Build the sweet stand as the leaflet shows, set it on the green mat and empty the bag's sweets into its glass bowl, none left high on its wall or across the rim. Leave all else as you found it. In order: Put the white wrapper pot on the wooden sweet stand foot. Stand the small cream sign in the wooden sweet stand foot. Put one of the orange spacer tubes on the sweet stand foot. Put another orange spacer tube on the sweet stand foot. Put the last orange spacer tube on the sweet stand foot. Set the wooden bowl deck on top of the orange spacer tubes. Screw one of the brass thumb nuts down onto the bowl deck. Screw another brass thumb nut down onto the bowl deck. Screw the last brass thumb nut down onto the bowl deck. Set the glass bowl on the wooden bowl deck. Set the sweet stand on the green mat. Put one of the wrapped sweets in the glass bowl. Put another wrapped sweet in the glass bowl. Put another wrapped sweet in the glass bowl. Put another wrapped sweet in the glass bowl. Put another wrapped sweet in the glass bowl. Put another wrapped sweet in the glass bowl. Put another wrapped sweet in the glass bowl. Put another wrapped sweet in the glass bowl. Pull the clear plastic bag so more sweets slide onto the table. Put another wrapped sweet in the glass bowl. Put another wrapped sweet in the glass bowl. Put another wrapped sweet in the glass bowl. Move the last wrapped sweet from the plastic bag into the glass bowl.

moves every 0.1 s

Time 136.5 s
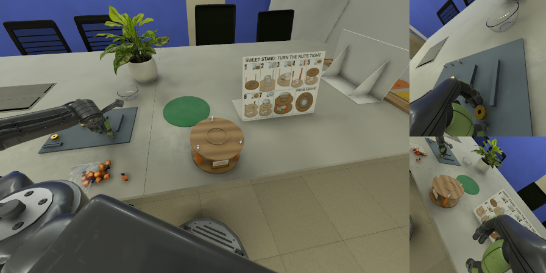C550 R608543300501600498436502577036t515521625i523572625m506573625r490540566l478539560e628532221 L386623358500600500573500432031t515476624i524430625m506431626r490460566l479461560e372552275 E520550

Lt500495500i500504500m500506500
Lt500496500i500504500m500506500
Lt500496500i500504500m500506499
Lt500501500i500504500m500501499
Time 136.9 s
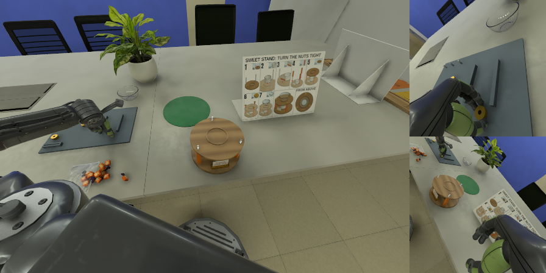C550 R608543300501600498436502577036t515521625i523572625m506573625r490540566l478539560e628532221 L386623358500600500573500432022t515472625i524434625m506436626r490460566l479461560e372552276 E520550

Li500504500
Li500502500
Lt501491498m500504499r500500499l500500499
Lt501485497i499503499m500506498r500500497l500500497
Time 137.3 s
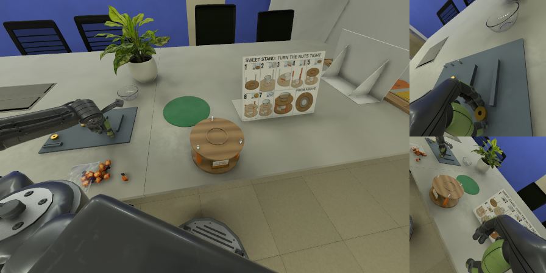C550 R608543300501600498436502577036t515521625i523572625m506573625r490540566l478539560e628532221 L386623358500600500573500432022t515474625i524436625m506436625r490460566l479461560e372552275 E520550

Lt501490498i499501499m500504499l501500497
Lt500490498i499504499m500505499r500500497
Lt500490497i499505498m500506498r500500497l501499498
Lt500489497i499506498m500507497l500500498
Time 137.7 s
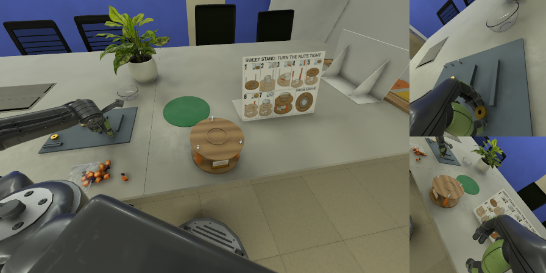C550 R608543300501600498436502577036t515521625i523572625m506573625r490540566l478539560e628532221 L386623358500600500573500432020t516471624i523435625m506437626r491460563l479461556e372552276 E520550

Lt500488497r500500497l500500498
Lr500500497l500500498
L500497500i500505499l500499498
L500489500m500506498r499499497l500499498
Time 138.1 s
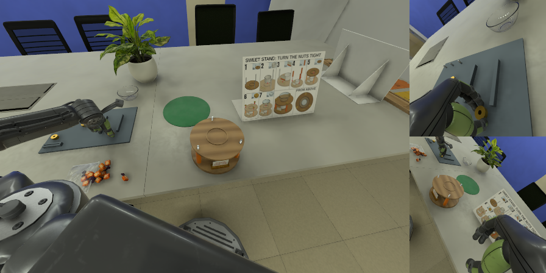C550 R608543300501600498436502577036t515521625i523572625m506573625r490540566l478539560e628532221 L386623358500600500573500432020t516471624i523436625m506437625r491460559l479460554e372552275 E520550

L501479500
L507469503500499500500
L514462508500498500500m500507497r500499499l500499499
L528459515500498500500t500486496i499506498m500508497
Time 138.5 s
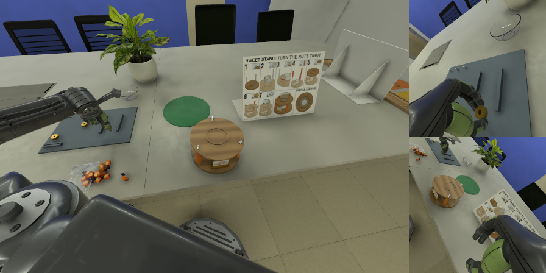C550 R608543300501600498436502577036t515521625i523572625m506573625r490540566l478539560e628532221 L389611359500600500574500433020t516471624i524436625m506437625r490459557l479459552e372552276 E520550

L540459520500497500500t500485495i499507498r500499499l500499499
L550464522500496500500t500483495m499509497r500499499
L554469522500496500500
Re500500500 L558474520500497500500t500484495m499509496r500498499e530500553
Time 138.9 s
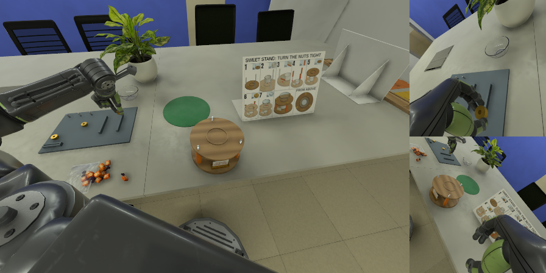C550 R608543300501600498436502577036t515521625i523572625m506573625r490540566l478539560e628532221 L408596368500600500577500437019t515470624i524436625m506437625r490458556l478458551e379555294 E520550

L560478517500496500500e535496552
L561480514500496500500
L563484510500496500500
L564486505500496500500e546489540
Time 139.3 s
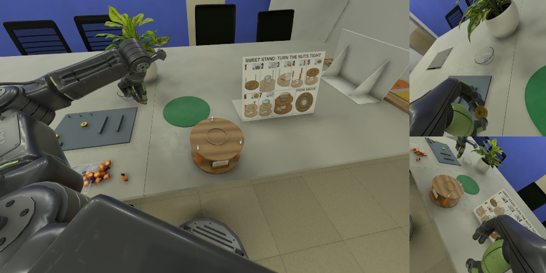C550 R608543300501600498436502577036t515521625i523572625m506573625r490540566l478539560e628532221 L434588375500600500581500441019t515470624i524436625m505437625r490457556l478458551e395554315 E520550

L565487501500496500500e547475534
L564488497500497500500e549467528
L564490492500497500500e551468523
L563494488500496500500e552473518
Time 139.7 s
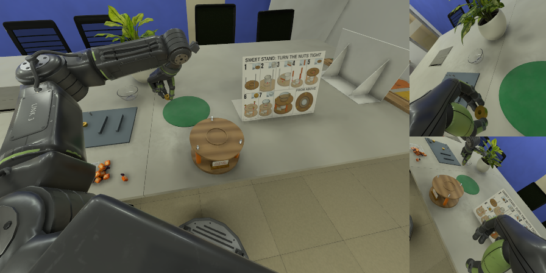C550 R608543300501600498436502577036t515521625i523572625m506573625r490540566l478539560e628532220 L462583374499600500584501446019t515470624i524436625m505437625r490457556l478458551e416541328 E520550

L562496484500496499500e555475514
L562498480499497499500e556472508
L559499477499497500500e557469501
L553502476500497500500e554471496
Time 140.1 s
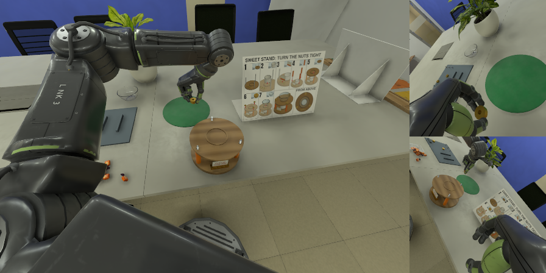C550 R608543300501600498436502577036t515521625i523572625m506573625r490540566l478539560e628532220 L489582367499600500587500450019t515470624i524436625m505437625r490457556l478458551e440529331 E520550

L545505476e548475492
L533508481500498499500e537483492
L521509487e526492494
L509506494e514497497
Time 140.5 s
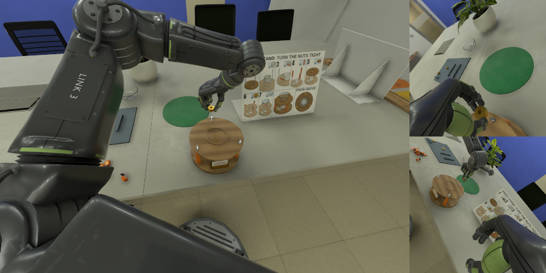C550 R607543300501600498436502577036t515521625i523572625m506573625r490540566l478539560e627532221 L504586359500600500588501453019t515470624i524436625m505437625r490457556l478458551e456521328 E520550

L502502498
L499499499
hold
hold
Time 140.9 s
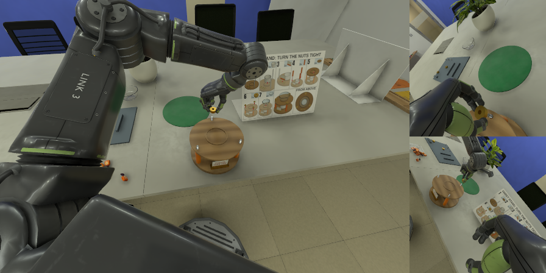C550 R607543300501600498436502577036t515521625i523572625m506573625r490540566l478539560e628532221 L505586359500600500588500453019t515470624i524436625m505437625r490457556l478458551e457521328 E520550

hold
L498499500
L497499500
hold
hold
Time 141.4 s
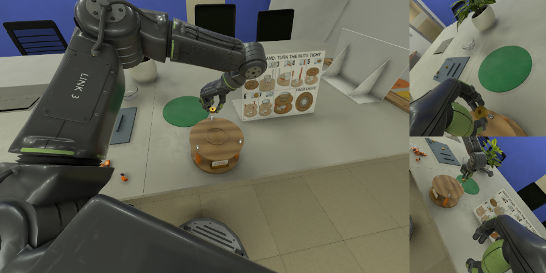C550 R607543300501600498436502577036t515521625i523572625m506573625r490540566l478539560e628532221 L505586359500600500588500453019t515470624i524436625m505437625r490457556l478458551e457521328 E520550

hold
L499503499499500502500
L498508499498500503500e509500499
L498510499e508498498
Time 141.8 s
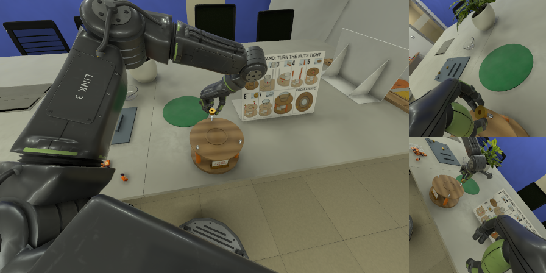C550 R607543300501600498436502577036t515521625i523572625m506573625r490540566l478539560e628532221 L505589359497600498588502453019t515470624i524436625m505437625r490457556l478458551e459522328 E520550

L498508499e505497498
L498504499
L499500499500500500500
hold
hold
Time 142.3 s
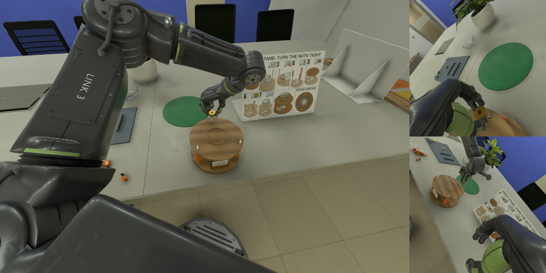C550 R607543300501600498436502577036t515521625i523572625m506573625r490540566l478539560e628532221 L505591359497600498588502453019t515470624i524436625m505437625r490457556l478458551e460521327 E520550

L498500500
L498502500
L498504500
L499504500
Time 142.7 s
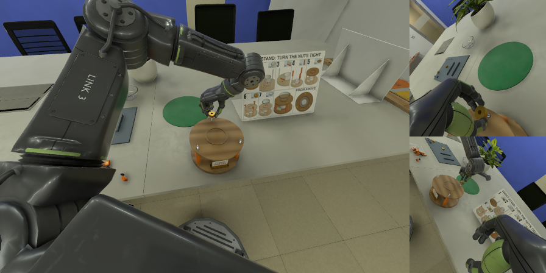C550 R607543300501600498436502577036t515521625i523572625m506573625r490540566l478539560e628532221 L504592359497600498588502453019t515470624i524436625m505437625r490457556l478458551e460521328 E520550

L499504500
L499505499
L499505499
L499505499
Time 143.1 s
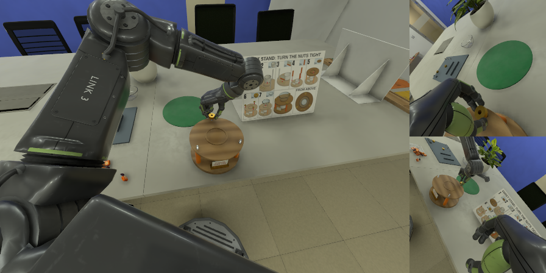C550 R607543300501600498436502577036t515521625i523572625m506573625r490540566l478539560e628532221 L505595359497600498588502453019t515470624i524436625m505437625r490457556l478458551e460523328 E520550

L499504500t500485496i498508498m501510496
L499504499
L498503499
L499499500
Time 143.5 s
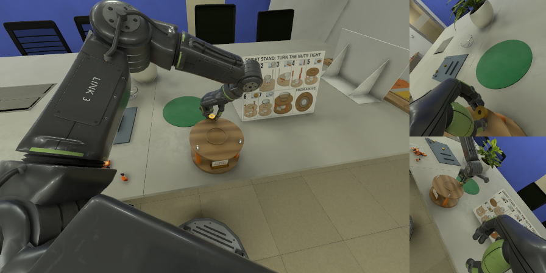C550 R607543300501600498436502577036t515521625i523572625m506573625r490540566l478539560e628532221 L505596359497600498588502453019t515471624i523437625m507438625r490457556l478458551e460524329 E520550

hold
hold
L499499499
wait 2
L498499500500521498500
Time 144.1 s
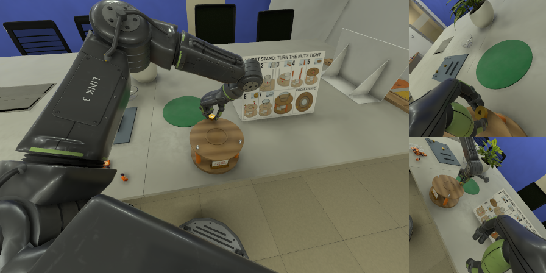C550 R607543300501600498436502577036t515521625i523572625m506573625r490540566l478539560e628532221 L505596359497600498588502453019t515471624i523437625m507437625r490457556l478458551e460523329 E520550

L497499500501542496500i499506498m499508496
L497499500501551496500e458490498
L498499500500551498500t500485496m499508497
L499498501500551499500i499505499
